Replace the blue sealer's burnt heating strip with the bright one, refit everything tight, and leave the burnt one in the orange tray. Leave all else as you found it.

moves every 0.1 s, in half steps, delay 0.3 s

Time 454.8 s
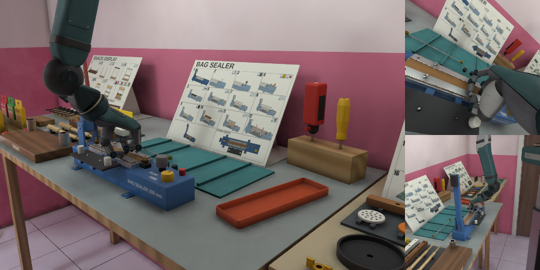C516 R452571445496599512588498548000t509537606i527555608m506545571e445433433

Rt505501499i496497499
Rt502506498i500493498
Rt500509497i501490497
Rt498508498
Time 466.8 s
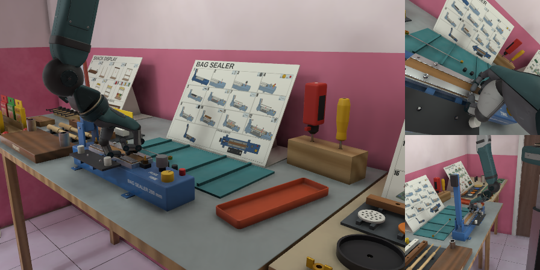C516 R452571445496599512588498548003t518534605i520560608m506545571e445433433

hold
Rt498507497i501493496
hold
Rt498507497i502492496
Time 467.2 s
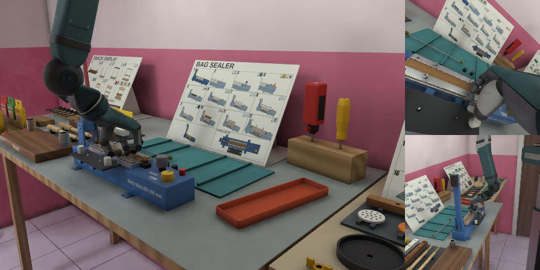C516 R452571445496599512588498548000t519536605i519555608m506545571e445433433

Rt498508497
Rt498508497i503492496
Rt498509497i502492496
Ri501491496
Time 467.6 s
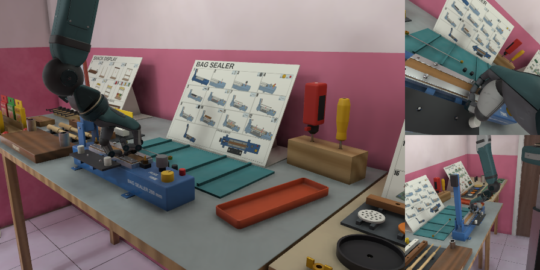C516 R452570445496599512588498548000t517537605i519555608m506545571e445433433

Rt497502500i501498499
Rt496499500i502500499
Rt495497500i502503500
Rt497497500i502503500
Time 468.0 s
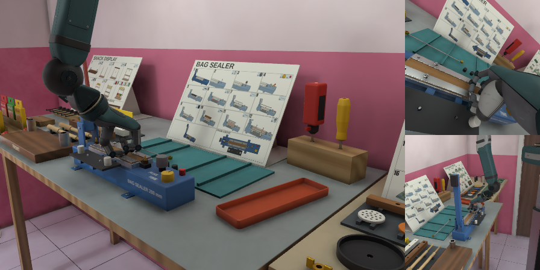C516 R452570445496599512588498548000t513538606i525553608m506545571e445433433

Rt502497500i498504500
Rt508497500i494504500
Rt510498500i491504500
Rt508499500i494501500
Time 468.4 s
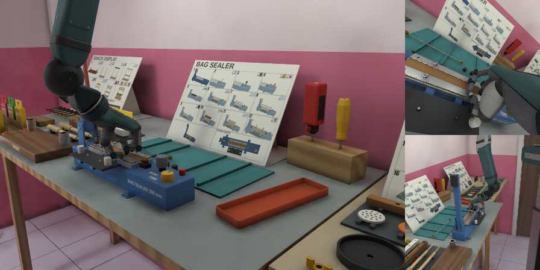C516 R452571445496599512588498548000t509536606i527556608m506545571e445433433

Rt504502499i497497499
Rt501506498i500492498
Rt500509497i501490497
Rt499507498
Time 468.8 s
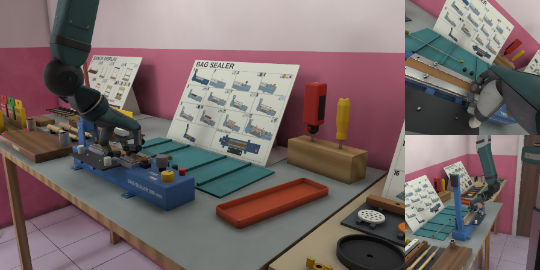C516 R452571445496599512588498548003t519534606i519560608m506545571e445433433

Rt498507498i501493497
Rt498507497i502493496
Rt498507497
Rt498508497i502492496
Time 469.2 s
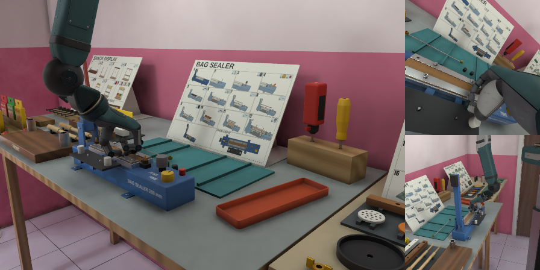C516 R452570445496599512588498548000t518537606i519555608m506545571e445433433

Ri502492496
hold
Rt499509497i501491496
hold
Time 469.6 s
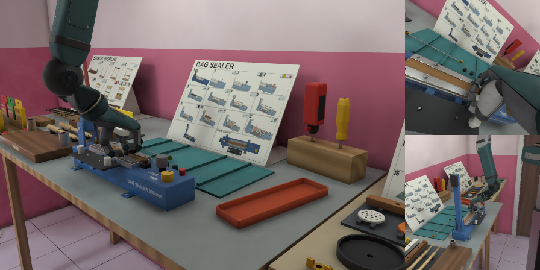C516 R452570445496599512588498548000t516537605i520555608m506545571e445433433

Rt496501500i501499499
Rt495498500i502503499
Rt496497500
Rt500497500i500504500
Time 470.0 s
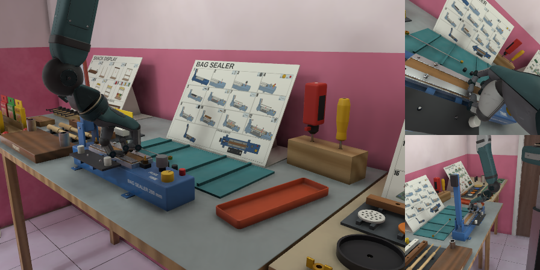C516 R452570445496599512588498548000t512539606i526553608m506545571e445433433

Rt506497500i496504501
Rt509497500i492504501
Rt509497500i492503500
Rt505500499i495499499
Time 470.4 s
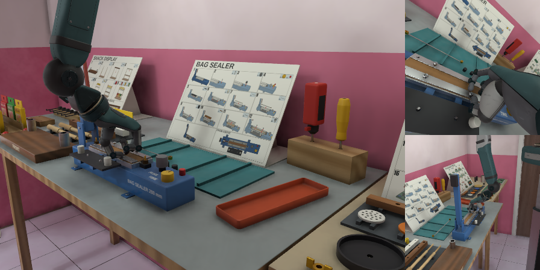C516 R452571445496599512588498548000t511536606i526557608m506545571e445433433

Rt502505499i499493498
Rt500509497i501490497
Rt499508498i502491497
hold
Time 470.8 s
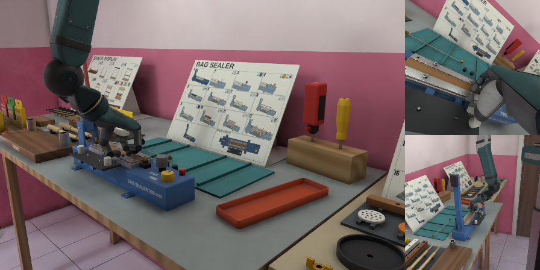C516 R452571445496599512588498548003t519534605i518559608m506545571e445433433

Rt499507497i502493497
Rt498507497
Rt498508497i501492496
Rt498508497i501492496
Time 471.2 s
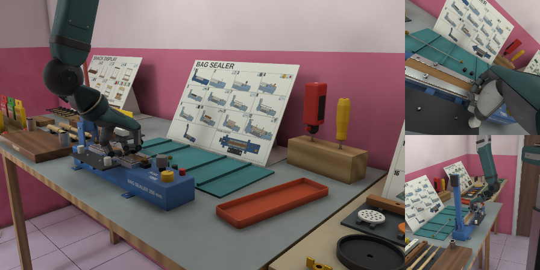C516 R452571445496599512588498548000t518537606i520555608m506545571e445433433

Rt498508497
Rt499509497
Ri499492496
Rt497502500i502498500
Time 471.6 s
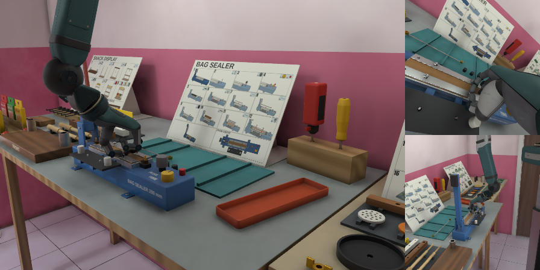C516 R452570445496599512588498548000t516537606i522555608m506545571e445433433

Rt495499500i504500500
Rt495497500i504502500
Rt498497500i502503500
Rt504496500i498505500
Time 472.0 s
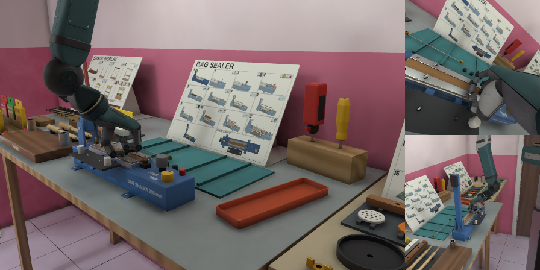C516 R452570445496599512588498548000t512539606i524554608m506545571e445433433

Rt508497499i493504499
Rt510497500i492503500
Rt507499500i494500500
Rt504503499i498496499
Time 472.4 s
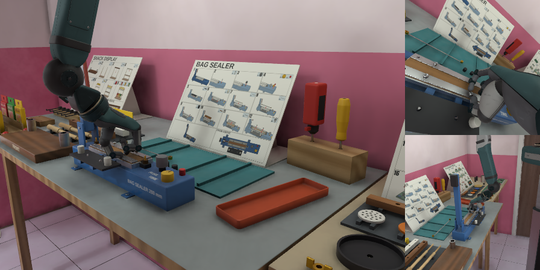C516 R452571445496599512588498548001t513535606i524558608m506545571e445433433

Rt501507498i501491498
Rt500509497i501490497
Rt498507498i501492497
hold
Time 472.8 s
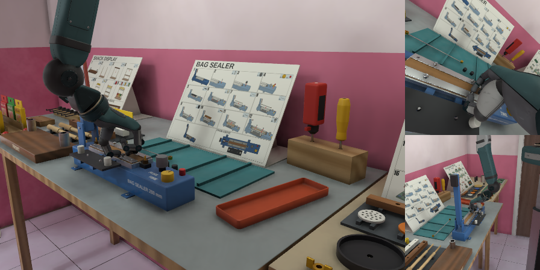C516 R452571445496599512588498548001t520535605i519557608m506545571e445433433

Rt498508497
Ri502493496
Rt498508496
Rt498509496i503492496
Rt498509497
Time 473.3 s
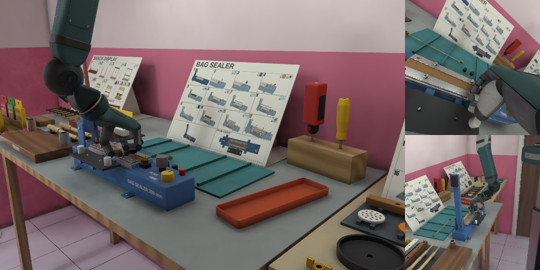C516 R452570445496599512588498548000t518537606i519555608m506545571e445433433

hold
Ri498492496
Rt500505498i498495497
Rt497500499i500500499
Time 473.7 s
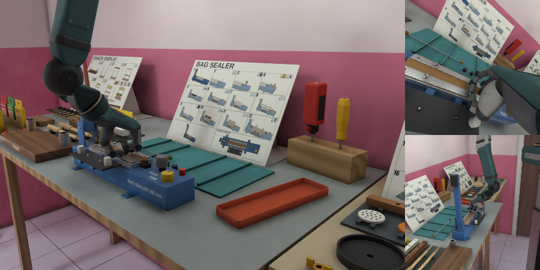C516 R452570445496599512588498548000t514538606i525553608m506545571e445433433

Rt495497500i502504500
Rt496497500
Rt501496500i500505500
Rt506497500i496504500
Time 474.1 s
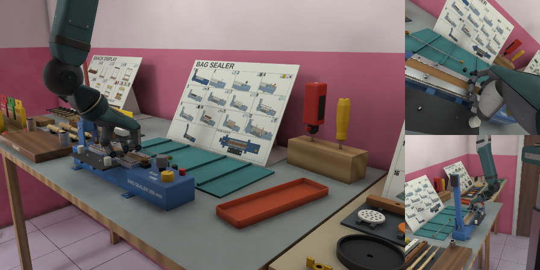C516 R452571445496599512588498548000t510539605i526553607m506545571e445433433

Rt508497500i493504500
Rt499500500i501500500
Rt500499501i499501501m500499502
Rt503498501i497502500m500499503
